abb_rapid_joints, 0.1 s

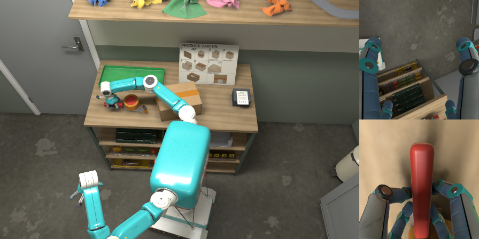R joints 88 51 -83 58 -85 88 -33, 598 -355 42, -3 -10 -99, -54 -84 10, 27, tips 0 -17 121, 23 0 122, 0 24 122, -18 0 123. L joints 103 86 -50 111 -70 108 100, 392 327 336, 33 0 -95, 67 71 23, 126, tips 0 73 124, 73 0 123, 0 -73 123, -73 0 123. Torso joints 372. Base. Camera -148 622 1642, 14 -52 -84, -96 -27 0
T_ROB_R: MoveAbsJ [87.7,51.5,-82.8,58.3,-84.9,87.8,-32.9], vmax, fine, tool0;
T_ROB_R: g_MoveTo 27.0;
T_ROB_R: Set_thumb [0.0,-16.7,120.8];
T_ROB_R: Set_index [23.3,0.0,121.7];
T_ROB_R: Set_middle [0.0,23.7,121.9];
T_ROB_R: Set_ring [-17.8,0.0,122.8];
T_ROB_L: MoveAbsJ [103.0,85.9,-49.8,110.6,-69.6,108.5,99.6], vmax, fine, tool0;
T_ROB_L: g_MoveTo 126.1;
T_ROB_L: Set_thumb [0.0,72.6,123.6];
T_ROB_L: Set_index [72.7,0.0,123.3];
T_ROB_L: Set_middle [0.0,-73.1,123.1];
T_ROB_L: Set_ring [-72.9,0.0,123.5];
Set_torso [371.9];
Set_base [0.0,0.0,0.0];

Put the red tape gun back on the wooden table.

T_ROB_R: MoveAbsJ [86.9,50.5,-83.2,57.3,-85.2,87.5,-33.0], vmax, fine, tool0;
T_ROB_R: g_MoveTo 11.9;
T_ROB_R: Set_thumb [-2.0,6.3,105.0];
T_ROB_R: Set_index [-12.7,2.0,94.7];
T_ROB_R: Set_middle [-8.0,-17.3,87.9];
T_ROB_R: Set_ring [21.2,2.0,86.8];
T_ROB_L: MoveAbsJ [102.9,86.0,-49.7,110.7,-69.6,108.4,99.5], vmax, fine, tool0;
T_ROB_L: Set_index [72.4,0.0,123.5];
T_ROB_L: Set_middle [0.0,-73.5,123.1];
Set_base [0.1,0.0,0.0];
